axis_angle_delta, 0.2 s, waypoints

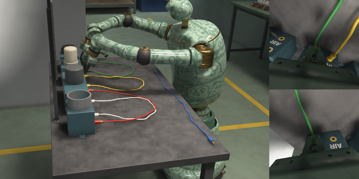R 712 -238 48, 38 -8 -92, 0 100 -9, 14. L 711 -47 47, 37 -22 -90, -1 97 -24, 15. Base. Camera 877 1753 754, -23 -88 -41, -97 24 3

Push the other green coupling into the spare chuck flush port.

right position: 1.1 0.0 0.0; rotation: 0.00 -0.96 0.27 1.3; gripper: 0.0
left position: 1.2 0.0 0.0; rotation: -0.14 -0.99 -0.08 1.5; gripper: 0.0
